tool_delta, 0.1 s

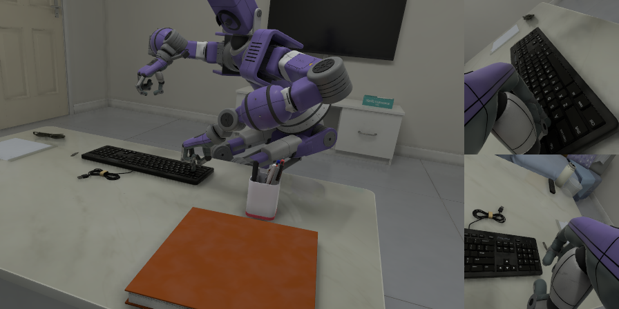R -281 228 1273, 0 100 0, -80 0 -60, 12, tips 17 28 106, 17 67 108, 6 43 74, -10 40 66. L -91 407 1049, -10 99 4, 93 11 -35, 0, tips 21 -44 80, 17 -47 124, 6 -44 74, -10 -40 66. Camera 890, 3 32 95, 100 -8 0

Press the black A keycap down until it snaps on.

R500500500500500500501t500500500i500499500m500500500r500500499 L502500502500500500500t500500500i499495501m500500500r500500500
